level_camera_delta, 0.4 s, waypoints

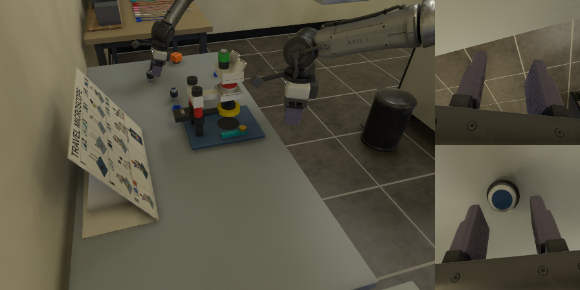R -277 643 1294, -30 95 -8, -27 0 96, 47. L 187 461 683, 0 100 0, 19 0 98, 44. Base. Camera 694, 0 64 77, 100 1 0

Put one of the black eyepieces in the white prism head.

R480508494500500500501 L500500500
